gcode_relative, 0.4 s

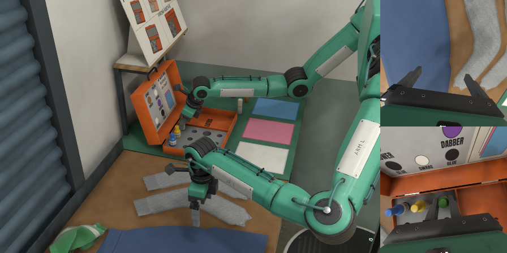R 764 -76 52, 42 0 -91, 0 -100 0, 25. L 522 419 115, 0 0 -100, 0 -100 0, 110. Base. Camera 251 1264 999, 28 -78 -55, -95 -32 -3

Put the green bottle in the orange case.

T1 G91 G1 X0.0 Y0.0 Z0.0 A0.0 B0.0 C0.0 S36.0
